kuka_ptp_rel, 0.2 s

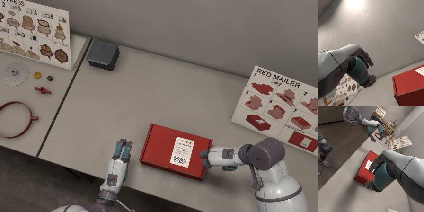R joints 67 47 -32 107 94 -92 -48, 624 -203 999, 0 1 -100, -7 100 1, 38, tips 22 29 153, 30 87 155, 6 87 154. L joints 23 34 -40 142 -55 -69 67, 562 130 994, 81 10 -57, -56 -13 -82, 37, tips 21 -29 153, 30 -86 155, 6 -87 155. Torso joints 472. Base. Camera 325 -127 2194, 35 16 -92, 35 -94 -3

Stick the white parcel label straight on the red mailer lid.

R: PTP_REL {A1 0.34, A2 1.14, A3 1.02, A4 -0.81, A5 1.36, A6 -1.01, A7 -1.13}
R: GRIP(37.8)
L: GRIP(37.1)
